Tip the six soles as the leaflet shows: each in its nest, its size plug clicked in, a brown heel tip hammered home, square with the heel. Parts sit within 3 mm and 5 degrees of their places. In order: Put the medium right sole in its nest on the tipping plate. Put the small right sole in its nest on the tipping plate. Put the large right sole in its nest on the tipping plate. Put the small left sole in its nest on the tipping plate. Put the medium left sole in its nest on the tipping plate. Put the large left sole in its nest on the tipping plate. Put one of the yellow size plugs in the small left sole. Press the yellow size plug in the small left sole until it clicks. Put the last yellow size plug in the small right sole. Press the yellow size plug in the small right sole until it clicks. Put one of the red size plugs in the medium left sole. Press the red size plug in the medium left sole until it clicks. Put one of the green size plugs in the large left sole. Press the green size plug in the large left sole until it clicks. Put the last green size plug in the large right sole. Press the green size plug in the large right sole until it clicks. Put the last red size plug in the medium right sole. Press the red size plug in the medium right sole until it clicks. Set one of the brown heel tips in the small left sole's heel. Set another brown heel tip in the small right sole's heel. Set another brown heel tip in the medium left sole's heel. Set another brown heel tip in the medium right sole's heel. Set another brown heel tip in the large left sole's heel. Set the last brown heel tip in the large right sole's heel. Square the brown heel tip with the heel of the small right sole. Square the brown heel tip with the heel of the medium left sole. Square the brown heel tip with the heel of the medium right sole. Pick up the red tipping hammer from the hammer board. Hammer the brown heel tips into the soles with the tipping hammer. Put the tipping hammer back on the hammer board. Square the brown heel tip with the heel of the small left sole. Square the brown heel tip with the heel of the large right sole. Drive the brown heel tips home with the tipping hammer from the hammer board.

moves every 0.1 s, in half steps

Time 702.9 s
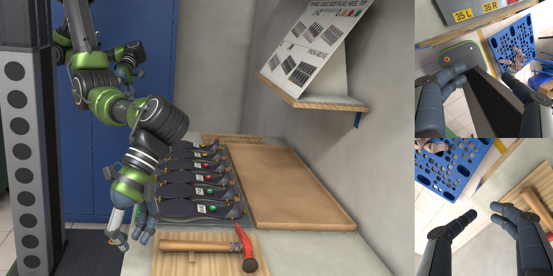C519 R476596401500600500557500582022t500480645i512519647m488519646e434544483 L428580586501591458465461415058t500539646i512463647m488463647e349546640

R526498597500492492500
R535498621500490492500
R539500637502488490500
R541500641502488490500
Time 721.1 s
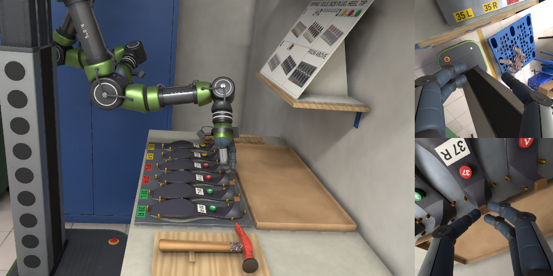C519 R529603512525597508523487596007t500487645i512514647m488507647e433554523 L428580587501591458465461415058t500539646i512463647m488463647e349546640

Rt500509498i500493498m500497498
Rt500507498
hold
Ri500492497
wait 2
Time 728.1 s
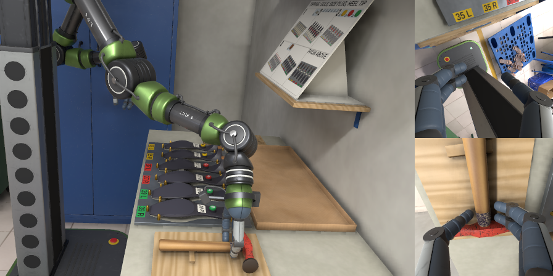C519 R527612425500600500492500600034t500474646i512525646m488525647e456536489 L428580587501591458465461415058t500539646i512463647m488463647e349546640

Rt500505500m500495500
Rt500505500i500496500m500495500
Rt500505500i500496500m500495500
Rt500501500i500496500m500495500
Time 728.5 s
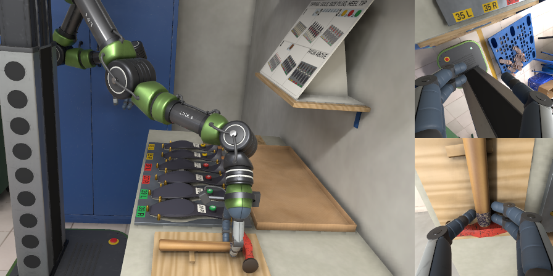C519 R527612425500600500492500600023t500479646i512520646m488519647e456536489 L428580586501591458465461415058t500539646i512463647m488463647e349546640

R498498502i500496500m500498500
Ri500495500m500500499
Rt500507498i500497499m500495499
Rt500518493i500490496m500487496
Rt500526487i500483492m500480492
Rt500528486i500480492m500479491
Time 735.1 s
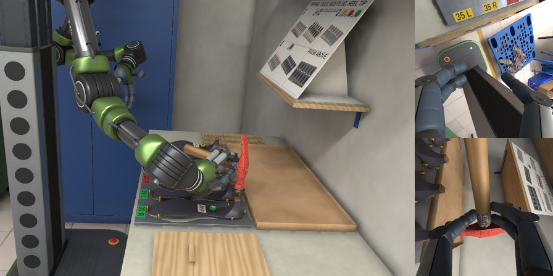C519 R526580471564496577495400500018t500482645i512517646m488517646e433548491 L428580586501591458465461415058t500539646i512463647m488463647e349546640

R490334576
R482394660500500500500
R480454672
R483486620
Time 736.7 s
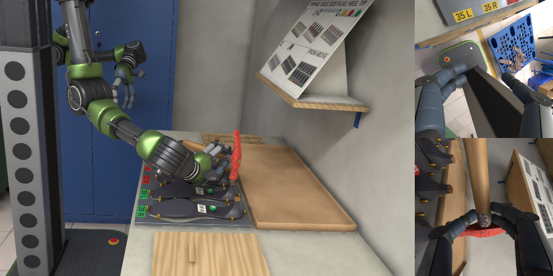C519 R524589494564496577494400499018t500483645i512517646m488518647e423555507 L428580586501591458465461415058t500539646i512463647m488463647e349546640

R498374502
R496334504
R496442504
R496592504
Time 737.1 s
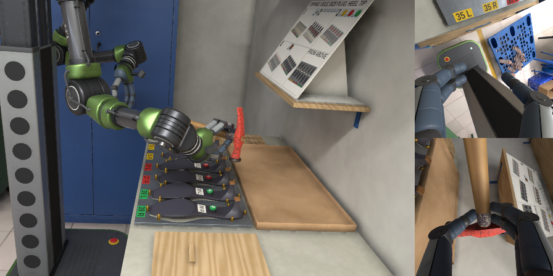C519 R524574495564497576495400501018t500482645i512517646m488516646e421555508 L428580587501591458465461415058t500539646i512463647m488463647e349546640

R496648502
hold
R498474500
R496354502
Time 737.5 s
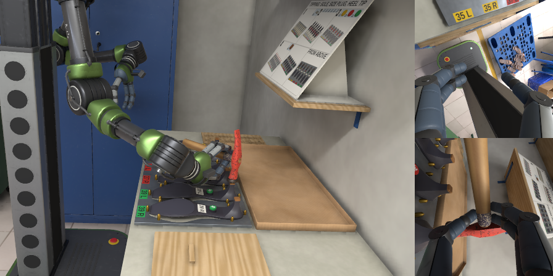C519 R524586494564496577495400499018t500482645i512517646m488516646e423555507 L428580586501591458465461415058t500539646i512463647m488463647e349546640

R496306502
R496346504
R494416504
hold
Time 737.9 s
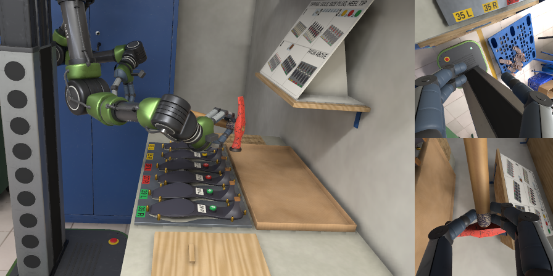C519 R523563495564498576496400500018t500482645i512517646m488516646e421555508 L428580587501591458465461415058t500539646i512463647m488463647e349546640

hold
R498494500500500500500
R498496502
hold
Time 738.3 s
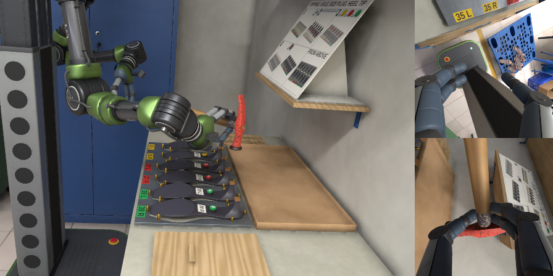C519 R523563494564497576496400500018t500482645i512517646m488516646e422555508 L428580587501591458465461415058t500539646i512463647m488463647e349546640

R498498512
R492498582500502500500
R484498658500504502500
R480496660
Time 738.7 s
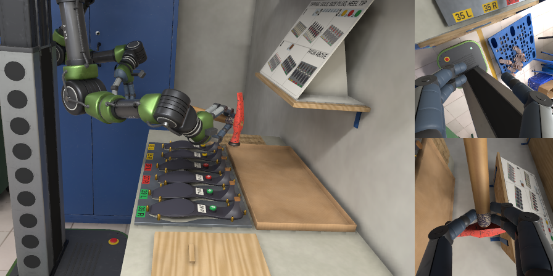C519 R523563508565498576497400500018t500482645i512517646m488516646e417557513 L428580586501591458465461415058t500539646i512463647m488463647e349546640

R481504608
R491584544
R498682512
R498698502
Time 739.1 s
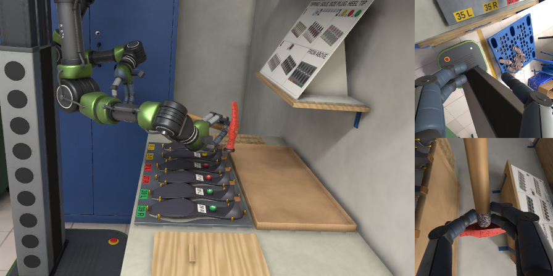C519 R522579517566498575497400500018t500482645i512517646m488516646e410558519 L428580587501591458465461415058t500539646i512463647m488463647e349546640

R496634500
R496490500t500525488i500480492m500478490
R496350500498502502500
R496358502
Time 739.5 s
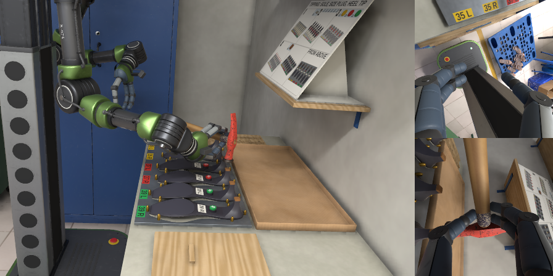C519 R522577517566498575497400500018t500481645i512517646m488516646e410558519 L428580587501591458465461415058t500539646i512463647m488463647e349546640

R498494502
R496624502
R498636502
R498544500
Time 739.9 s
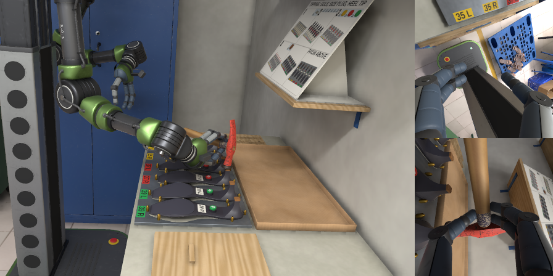C519 R522588517566497575497400499018t500482645i512517646m488517646e411558519 L428580587501591458465461415058t500539646i512463647m488463647e349546640

R498398500
R496334500
R498428500
R496584502
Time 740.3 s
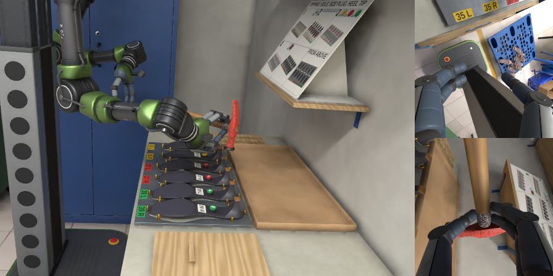C519 R521574517566499575497400501018t500482645i512517646m488516646e410558519 L428580587501591458465461415058t500539646i512463647m488463647e349546640

R496644502
R498596500
R498456500
R496334504
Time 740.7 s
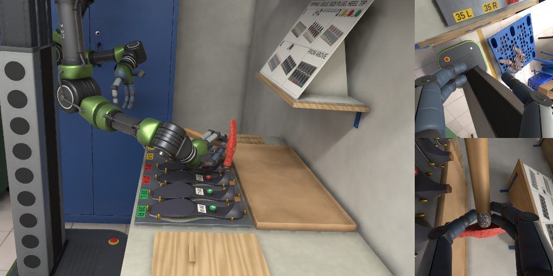C519 R521587517566498575497400500018t500482645i512517646m488517646e411558519 L428580587501591458465461415058t500539646i512463647m488463647e349546640

R490308566
R482360652
R478434670500498498500
R481476620
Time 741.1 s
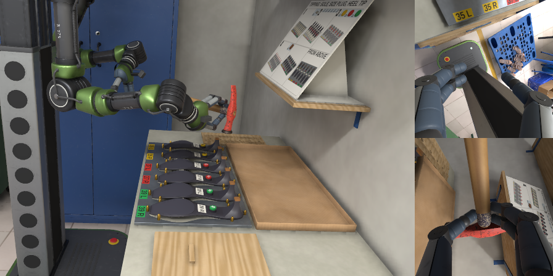C519 R520563537566499575498400501018t500482645i512517646m488517646e403558523 L428580587501591458465461415058t500539646i512463647m488463647e349546640

R491562554
R498670514
R498702502
R496650498
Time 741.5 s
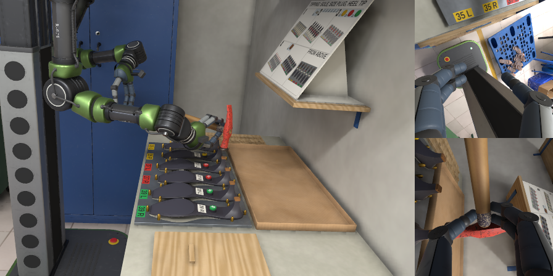C519 R519585540565497576496400500018t500482645i512517646m488517646e400558524 L428580587501591458465461415058t500539646i512463647m488463647e349546640

R496506498
R498356500
R496362502t500523490i500479490m500476489
R498498500
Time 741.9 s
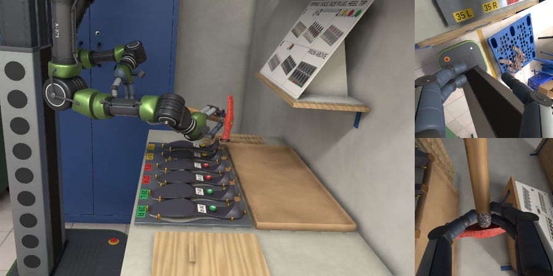C519 R519573540566498575497400501018t500482645i512517646m488517646e400558524 L428580587501591458465461415058t500539646i512463647m488463647e349546640

R496622500
R498632500
R498530498
R498380500
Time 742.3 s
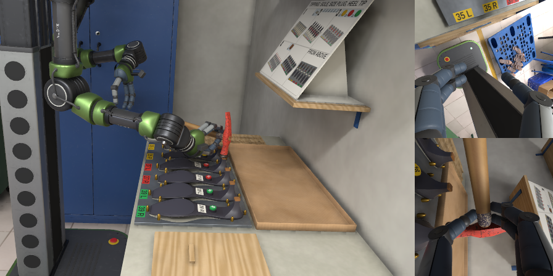C519 R519587540566497576496400500018t500482645i512517645m488516646e401558524 L428580587501591458465461415058t500539646i512463647m488463647e349546640

R496348500
R498462500
R496604502
R496638500
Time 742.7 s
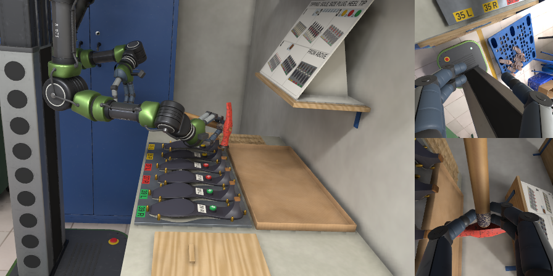C519 R519584541566498576497400500018t500481645i512516645m488516646e400558524 L428580587501591458465461415058t500539646i512463647m488463647e349546640

R498558500
R500408498
R496314500
R498318500m500479490
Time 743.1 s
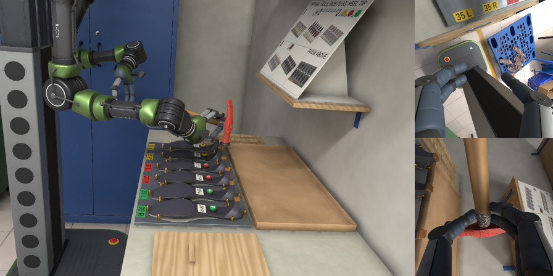C519 R519572540566498575497400500018t500481645i512516645m488516646e400558524 L428580587501591458465461415058t500539646i512463647m488463647e349546640

R494386502
hold
R498482500
hold
